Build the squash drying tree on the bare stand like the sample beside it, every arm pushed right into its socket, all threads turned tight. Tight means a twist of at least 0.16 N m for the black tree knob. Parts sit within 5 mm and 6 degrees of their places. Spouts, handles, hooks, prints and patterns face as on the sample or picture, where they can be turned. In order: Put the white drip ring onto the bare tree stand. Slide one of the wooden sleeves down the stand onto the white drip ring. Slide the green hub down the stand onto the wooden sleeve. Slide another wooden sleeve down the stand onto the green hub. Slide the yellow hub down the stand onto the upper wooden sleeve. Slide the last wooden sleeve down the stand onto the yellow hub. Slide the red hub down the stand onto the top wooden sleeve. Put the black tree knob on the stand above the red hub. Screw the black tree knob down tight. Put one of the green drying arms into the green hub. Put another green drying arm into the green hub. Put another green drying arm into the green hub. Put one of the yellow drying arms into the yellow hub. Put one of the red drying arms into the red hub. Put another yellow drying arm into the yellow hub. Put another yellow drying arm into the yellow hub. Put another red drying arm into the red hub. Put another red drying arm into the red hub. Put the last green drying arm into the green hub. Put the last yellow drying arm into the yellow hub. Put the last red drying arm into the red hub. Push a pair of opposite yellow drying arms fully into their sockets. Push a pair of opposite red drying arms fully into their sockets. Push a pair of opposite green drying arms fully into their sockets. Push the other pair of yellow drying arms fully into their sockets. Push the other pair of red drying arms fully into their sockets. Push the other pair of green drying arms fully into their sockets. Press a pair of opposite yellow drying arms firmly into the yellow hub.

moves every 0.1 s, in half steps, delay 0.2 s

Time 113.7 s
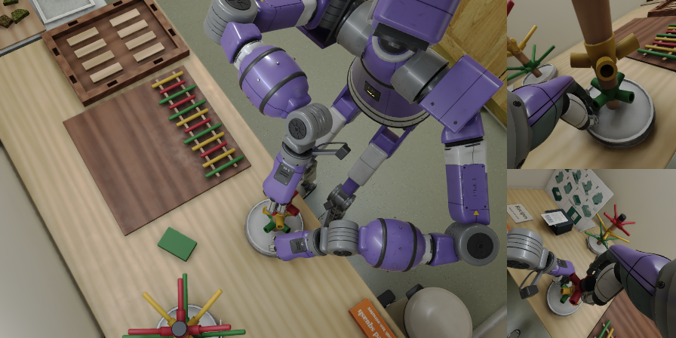C566 R537744342512598516456519412037t515521625i524573626m506572625r490540565e503691420 L544801331498597526597495523006t515464624i524442625m506442625r490459566e643752319

R503500499500380500500
R503504499501376498500
R502502501500376500500
R500502500500378500500e527528449
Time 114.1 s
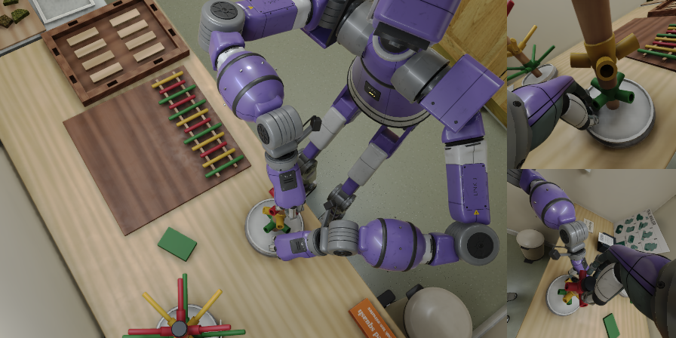C566 R538744342495598519539519410037t515521625i524573626m506572625r490540566e498702421 L544801331499597526597495523006t515464624i524442625m506442625r490459566e643751319

R500502500500386500500e535506451
R500502500500426500500
hold
Lm500484507
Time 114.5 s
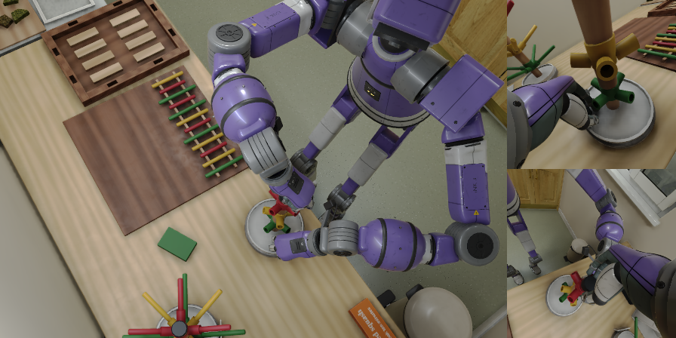C566 R538744343484598509593518468037t515521625i524573626m506572625r490540566e503708412 L544801331499597526597495523006t515464624i524442625m506442625r490459566e643751319

hold
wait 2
R499500497
R500500496 Lm501483507
hold
